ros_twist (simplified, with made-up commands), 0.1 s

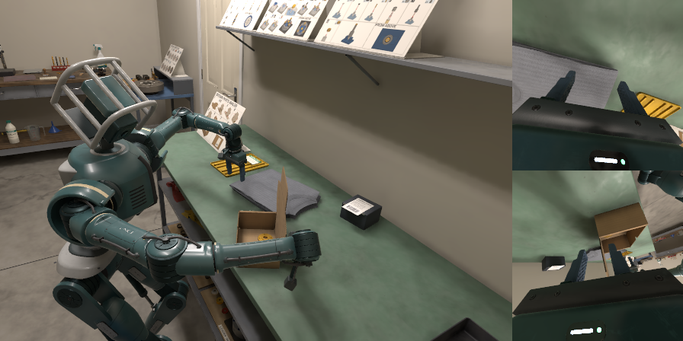R 599 -194 159, -9 70 -71, -100 -7 6, 40. L 398 371 100, 8 6 -100, -71 70 -2, 78. Base. Camera 509 -919 781, -2 89 -45, 100 4 4

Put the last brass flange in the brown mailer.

right_twist: {linear: {x: 0.000, y: 0.000, z: 0.000}, angular: {x: 0.00, y: 0.00, z: 0.00}}
right_gripper: {position: 0.040}
left_twist: {linear: {x: -0.033, y: 0.255, z: -0.021}, angular: {x: -0.07, y: -0.02, z: 0.43}}
left_gripper: {position: 0.078}
cmd_vel: {linear: {x: 0.000, y: 0.000}, angular: {z: 0.00}}
